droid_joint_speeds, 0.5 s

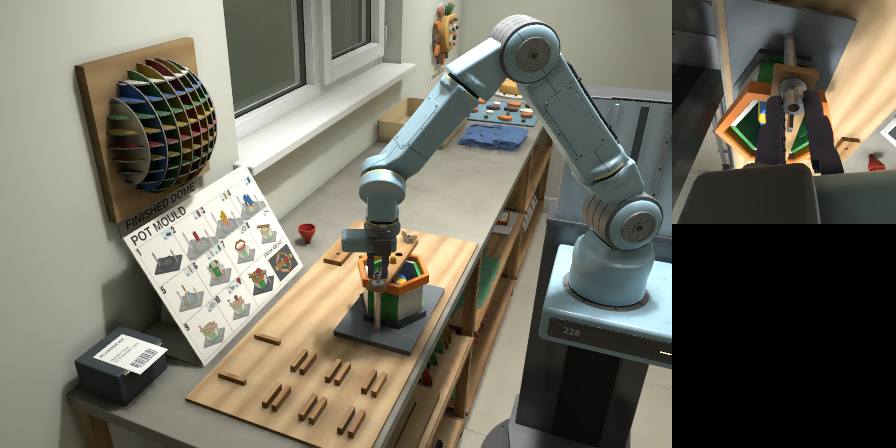R joints 58 31 -2 110 -9 45 -95, 299 -411 171, 0 0 -100, 37 -93 0, 15. Torso joints 534. Base. Camera 1232 -65 784, -80 -38 -45, -42 91 -2

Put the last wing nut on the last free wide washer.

[0.01, 0.03, 0.00, 0.00, 0.00, -0.01, 0.00, 1.00, 0.000, 0.000, 0.000, 0.000]
